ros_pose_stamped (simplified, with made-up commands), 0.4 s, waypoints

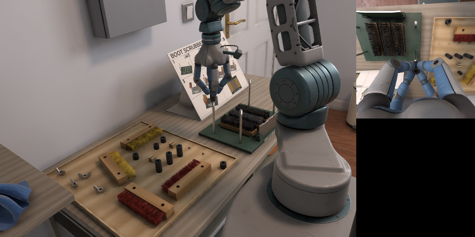R 462 -278 191, 0 0 -100, 74 67 0, 14, tips 0 -16 157, 18 0 157, 0 17 157, -15 0 157. Base. Camera -45 499 584, 58 -67 -47, -78 -62 -8
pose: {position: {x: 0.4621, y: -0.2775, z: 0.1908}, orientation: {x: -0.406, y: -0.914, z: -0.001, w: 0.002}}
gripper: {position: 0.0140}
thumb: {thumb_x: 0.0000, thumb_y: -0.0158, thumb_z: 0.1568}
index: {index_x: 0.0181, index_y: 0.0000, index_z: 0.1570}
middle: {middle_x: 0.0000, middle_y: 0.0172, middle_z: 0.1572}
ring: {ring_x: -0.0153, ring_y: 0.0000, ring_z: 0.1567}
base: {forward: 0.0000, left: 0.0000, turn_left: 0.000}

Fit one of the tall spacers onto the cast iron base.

pose: {position: {x: 0.4617, y: -0.2783, z: 0.1805}, orientation: {x: -0.406, y: -0.914, z: -0.013, w: 0.007}}
gripper: {position: 0.0000}
thumb: {thumb_x: 0.0000, thumb_y: -0.0048, thumb_z: 0.1518}
index: {index_x: 0.0007, index_y: 0.0000, index_z: 0.1475}
middle: {middle_x: 0.0010, middle_y: -0.0008, middle_z: 0.1472}
ring: {ring_x: 0.0012, ring_y: 0.0000, ring_z: 0.1480}
